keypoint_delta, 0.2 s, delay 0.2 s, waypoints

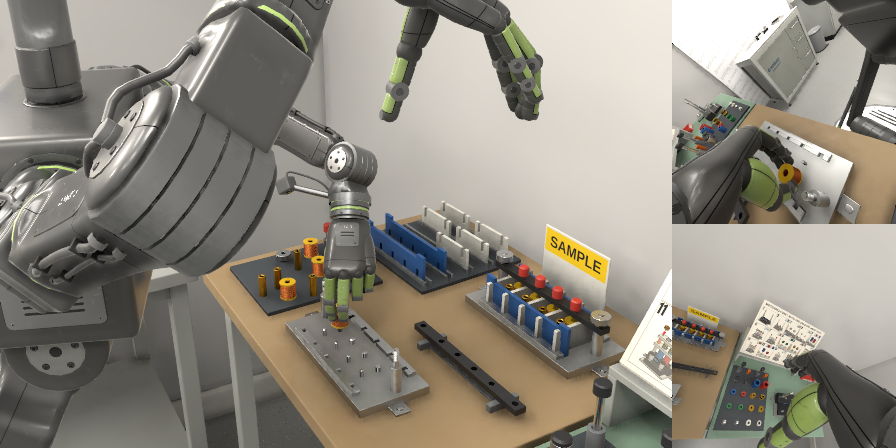R 101 208 678, 0 100 0, 99 0 11, 96, tips 15 -12 123, 21 106 124, 4 106 125, -13 107 122, -28 104 102. L -15 636 1033, -2 100 -1, 5 1 100, 20, tips 15 -27 124, 24 -60 126, 6 -63 125, -10 -41 58, -22 -41 52. Base. Camera 1542, -1 43 90, 100 3 0

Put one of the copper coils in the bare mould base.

R499500500t500500500 L500510500500499485501499513t500493498i499504499m500504499r501501500l501501501 B500500500
